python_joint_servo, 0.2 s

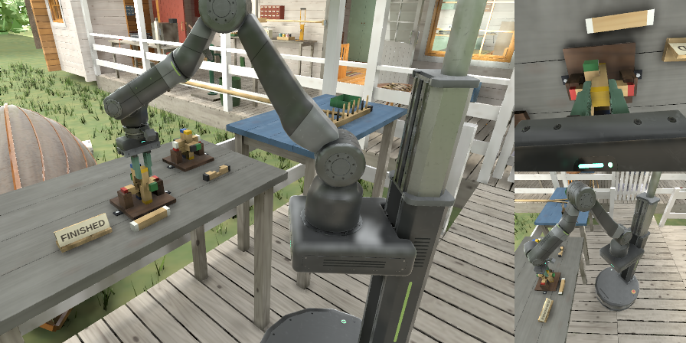R joints 5 46 75 0 60 35, 613 -108 958, 0 0 -100, 64 77 0, 23. Torso joints 490. Base. Camera 231 778 1404, 4 -90 -44, -100 -5 0
arm.servo_j([0.080, 0.795, 1.304, 0.003, 1.043, 0.608])
arm.gripper.move(0.023)
torso.move(0.490)
base.move(0.000, 0.000, 0.000)

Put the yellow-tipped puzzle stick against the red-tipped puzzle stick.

arm.servo_j([0.087, 0.807, 1.284, 0.001, 1.050, 0.603])
arm.gripper.move(0.000)
